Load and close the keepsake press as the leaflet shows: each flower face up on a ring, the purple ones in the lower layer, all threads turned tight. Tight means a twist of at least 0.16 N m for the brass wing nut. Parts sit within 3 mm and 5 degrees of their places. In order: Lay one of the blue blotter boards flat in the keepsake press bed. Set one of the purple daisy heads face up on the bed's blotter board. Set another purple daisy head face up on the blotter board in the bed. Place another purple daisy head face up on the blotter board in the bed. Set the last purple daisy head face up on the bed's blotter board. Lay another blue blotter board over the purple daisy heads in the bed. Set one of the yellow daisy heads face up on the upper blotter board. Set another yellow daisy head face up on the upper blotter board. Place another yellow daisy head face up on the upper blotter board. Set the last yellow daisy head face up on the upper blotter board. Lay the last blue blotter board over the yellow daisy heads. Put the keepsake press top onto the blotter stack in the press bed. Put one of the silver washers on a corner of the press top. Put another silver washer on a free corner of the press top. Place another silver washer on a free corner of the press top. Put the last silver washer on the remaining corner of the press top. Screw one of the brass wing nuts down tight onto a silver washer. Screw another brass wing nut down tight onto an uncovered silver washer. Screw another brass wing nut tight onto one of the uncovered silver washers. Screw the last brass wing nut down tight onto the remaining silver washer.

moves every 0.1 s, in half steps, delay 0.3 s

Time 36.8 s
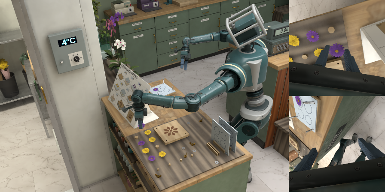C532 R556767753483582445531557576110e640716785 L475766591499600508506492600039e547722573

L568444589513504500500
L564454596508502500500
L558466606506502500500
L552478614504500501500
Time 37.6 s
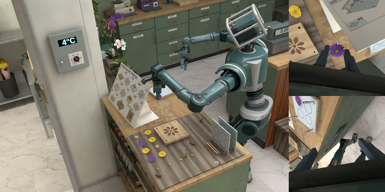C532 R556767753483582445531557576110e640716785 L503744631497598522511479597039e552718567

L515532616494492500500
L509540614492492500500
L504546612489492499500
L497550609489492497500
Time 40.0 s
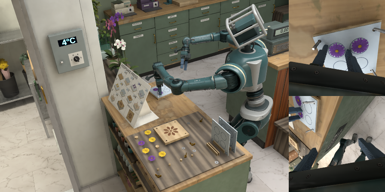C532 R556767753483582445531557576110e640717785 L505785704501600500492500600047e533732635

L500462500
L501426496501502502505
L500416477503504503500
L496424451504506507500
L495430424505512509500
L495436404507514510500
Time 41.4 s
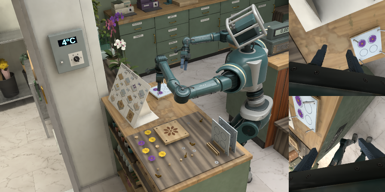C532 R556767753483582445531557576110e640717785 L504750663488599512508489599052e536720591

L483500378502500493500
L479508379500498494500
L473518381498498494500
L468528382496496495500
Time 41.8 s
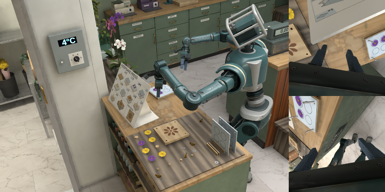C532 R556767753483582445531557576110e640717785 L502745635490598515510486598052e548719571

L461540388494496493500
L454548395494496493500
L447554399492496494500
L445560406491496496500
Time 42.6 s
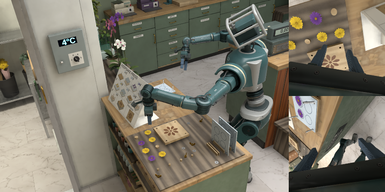C532 R556767753483582445531557576110e640717785 L486761586499600509505491599052e558718562

L474542474e476508526
hold
L497500503
hold
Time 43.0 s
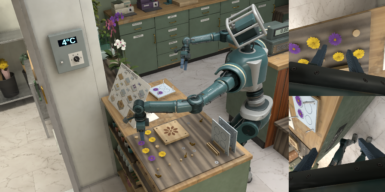C532 R555767753483582445531557576110e640717785 L474776570501600501502499600052e549722571

hold
hold
L499500502
hold
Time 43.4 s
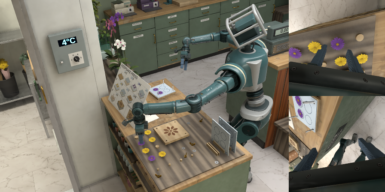C532 R556767753483582445531557576110e640717785 L473778569500600500502500600052e548722572

hold
hold
L496516499
L491532498
L494534500
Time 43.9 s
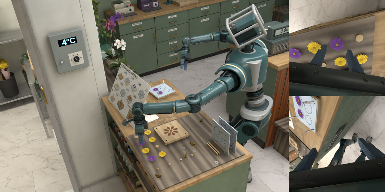C532 R556767753483582445531557576110e640717785 L473778569500600500502500600052e548723572

L498526501
L500514500
hold
L499500498
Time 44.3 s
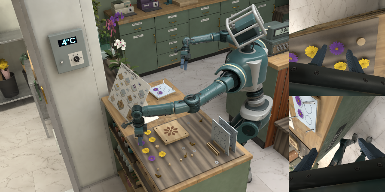C532 R555767753483582445531557576110e640717785 L472784569500600500502500600052e546724574

L499498498500500500497
hold
L500500500500500500497
L500500500500500500497
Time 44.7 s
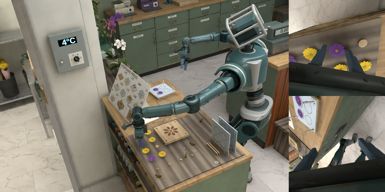C532 R556767753483582445531557576110e640717785 L472786569500600500502500600052e546725574

L500500500500500500497
L500500500500500500497
L500500500500500500497
L500500500500500500497
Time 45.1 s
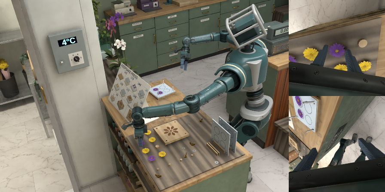C532 R556767753483582445531557576110e640717785 L472785569500600500503500600046e546725574

L500500500500500500497
L500500500500500500497
hold
L500500500500500500497
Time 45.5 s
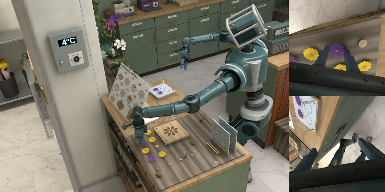C532 R556767753483582445531557576110e640717785 L472785569500600500503500600040e546725574

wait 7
L510466512502500499500
L523434529506502500500
L540420553511504501500
L555420575515504500500
L561424586516504499500
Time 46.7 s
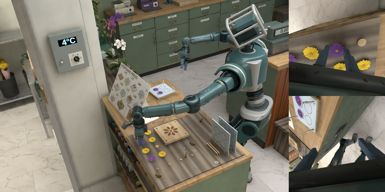C532 R555767753483582445531557576110e640717785 L473783570500600501503499600039e547724573

L561428593516506499500
L556432598514504498500
L553436603514504498500
L550442608513504496500
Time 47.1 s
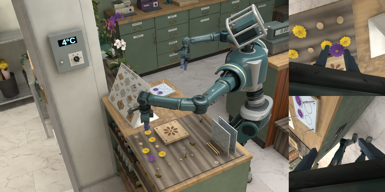C532 R556767753483582445531557576110e640717785 L484765585499599510506490599039e556719563

L550448613510502497500
L543458619508502498500
L538468622
L533478626503500497500
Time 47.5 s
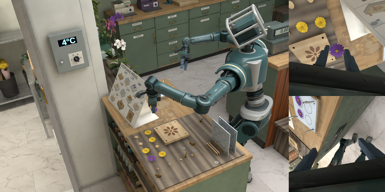C532 R556767753483582445531557576110e640717785 L496751608500598520509480598039e558718562

L527488628501498498500e446500564
L523502627498498499500e445498575
L516512627495496497500e444502587
L511522624493496498500e449504596
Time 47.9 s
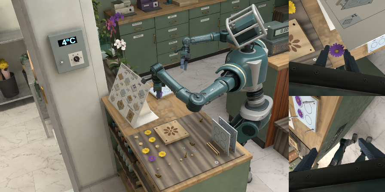C532 R556767753483582445531557576110e640717785 L504743635501597524509476597039e549719570

L506528621492496500500
L506536619490494501500
L503544618489492499500
L501548618487492500500
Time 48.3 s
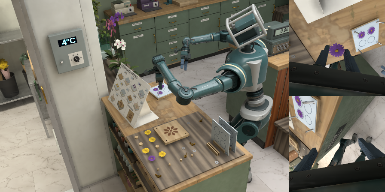C532 R556767753483582445531557576110e640717785 L508746663503598520506480598039e537719590

L501552616488492501500
L504554613488492503500
L505554611488492503500
L509556614488492503500
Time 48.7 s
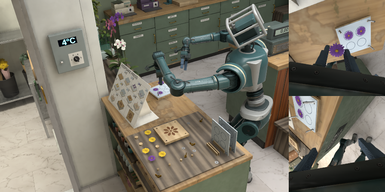C532 R556767753483582445531557576110e640717785 L508755690503599512500488599039e530720616

L510550605491492505500
L508530564495494504500
L501510516
hold
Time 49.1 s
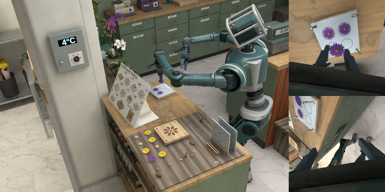C532 R556767753483582445531557576110e640717785 L510767715501600502494498600039e534722645

hold
hold
L500500500
L500512500
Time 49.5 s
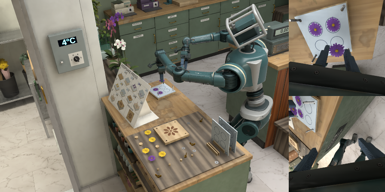C532 R556767753483582445531557576110e640717785 L511771723500600500492500600039e538722655

L501536502
L501552502
L500554500
L500544500
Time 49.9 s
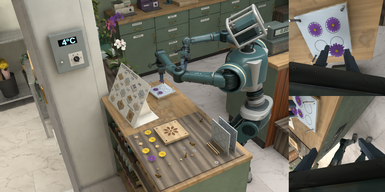C532 R556767753483582445531557576110e640717785 L511772724500600500492500600039e538723654

L501532502
L500516500500500500508
L500506500
hold
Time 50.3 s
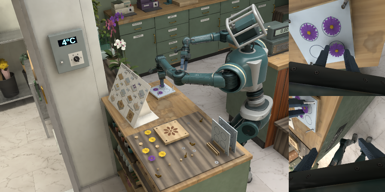C532 R556767753483582445531557576110e640717785 L511783724500600500492500600039e539728655

hold
hold
hold
L499462498
L499426496500500500505
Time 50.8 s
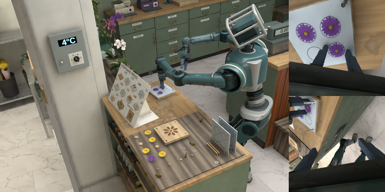C532 R556767753483582445531557576110e640717785 L511785724500600500492500600047e539729655

L498414478502504501500
L497422453503506503500
L492428423506508507500
L492434402508510506500
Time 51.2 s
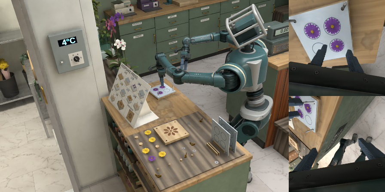C532 R556767753483582445531557576110e640717785 L511775723500600500492500600052e538725654

L490444388507510504500
L490450386507510504500
L489458384505508503500
L488462381504506501500
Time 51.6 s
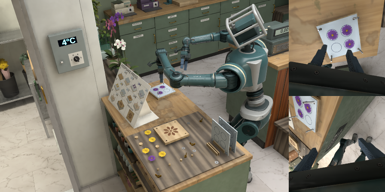C532 R556767753483582445531557576110e640717785 L509759705495600506499494600052e531720635

L490470380506506498500
L489476378506506498500
L486482375506504498500
L486486375504502499500
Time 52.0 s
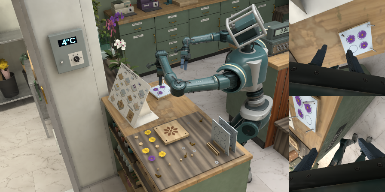C532 R556767753483582445531557576110e640717785 L507749679492599511505489599052e531718608

L487490377503502497500
L485494377503502497500
L484502375
L484506375501500498500
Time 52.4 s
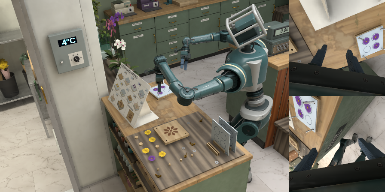C532 R556767753483582445531557576110e640717785 L504745651493599515507485599052e539718584

L485510377
L483514378501500498500
L482518376499500496500
L481522378497498497500
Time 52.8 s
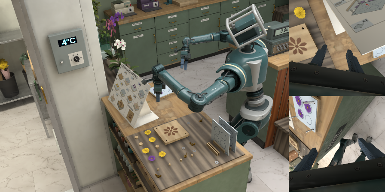C532 R556767753483582445531557576110e640717785 L501746623494598517508483598052e552718567

L481528378497498497500
L481532378497498497500
L481538378495498497500e517502487
L480542381493498498500e507506494
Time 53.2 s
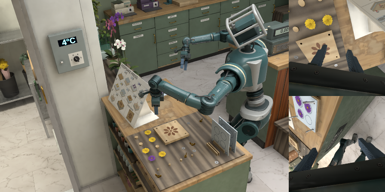C532 R556767753483582445531557576110e640717785 L497750596497599516507484598052e563716557

L478546383491496498500
L476550384489496499500
L476556388487498500500
L475560393485498500500
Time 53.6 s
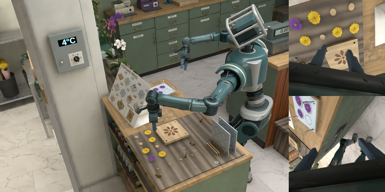C532 R556767753483582445531557576110e640717785 L493759569499599513505487599052e567716555

L478564411487498500500
L482562430488498501500
L489540462
hold
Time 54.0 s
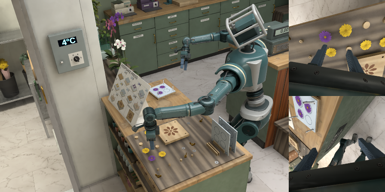C532 R556767753483582445531557576110e640717785 L489771544500600504503496600052e562717558

L497500503
hold
L498504501
L498518501
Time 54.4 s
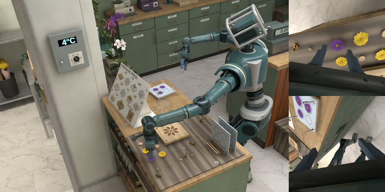C532 R556767753483582445531557576110e640717785 L487778537500600500502500600052e557720562

L498532501
L500534500
L499526498
L500514500
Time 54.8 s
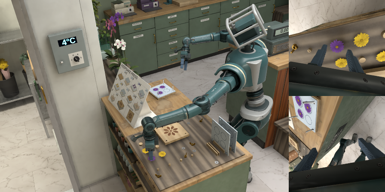C532 R556767753483582445531557576110e640717785 L487781537500600500502500600052e557720562

hold
L500500500
L500500500500500500497
hold
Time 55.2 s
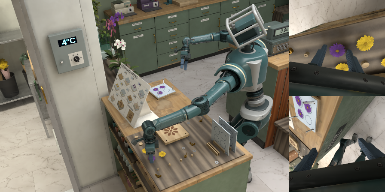C532 R556767753483582445531557576110e640717785 L487786537500600500502500600052e556721563

L500500500500500500497
hold
L500500500500500500497
hold
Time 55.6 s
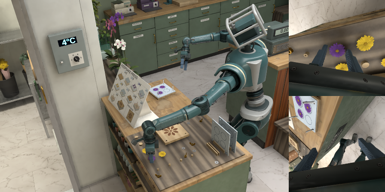C532 R556767753483582445531557576110e640717785 L487786537500600500502500600046e556721563

L500500500500500500497
hold
L500500500500500500497
hold
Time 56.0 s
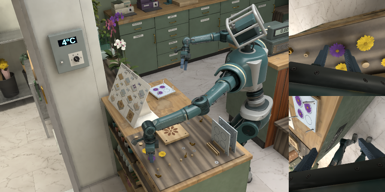C532 R556767753483582445531557576110e640717785 L487786537500600500502500600040e556721563

L500500500500500500497
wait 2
L499468517502500499500
L501438539504500499500
L504428572508500498500
L508434600512500497500
L512438611512502499500
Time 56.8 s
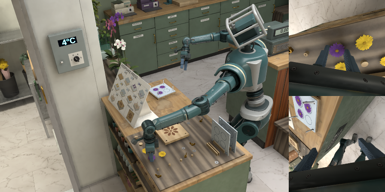C532 R555767753483582445531557576110e640717785 L487783538500600501502499600039e557721562

L515440616512502499500
L520442619512500499500
L522446617510500499500
L524450618509502502500
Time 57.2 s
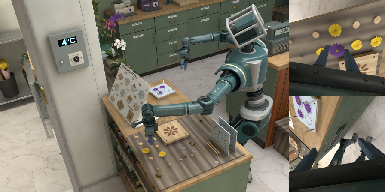C532 R555767753483582445531557576110e640717785 L488768558500600507503493600039e562717558

L525454622509502502500
L526460624508502500500
L528464623506500500500
L530470623504500501500
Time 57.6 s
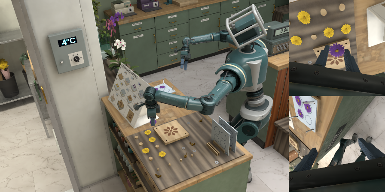C532 R556767753483582445531557576110e640717785 L493755584499599514504486599039e563716557

L530474623503500503500
L530480625
L530488625
L530496623501500502500
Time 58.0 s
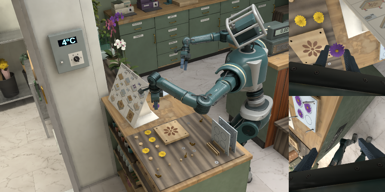C532 R556767753483582445531557576110e640717785 L499747611498598518504482598039e558717562

L530502623499498502500
L530508623496498501500
L530516623496498499500
L527524621496496499500e458478583
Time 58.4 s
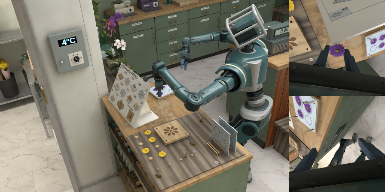C532 R556767753483582445531557576110e640717785 L505744639496598519504481598039e547720573

L524532618494494500500e464474590
L522538617492494500500e470498603
L521550615491494498500e476510616
L518556609489494497500
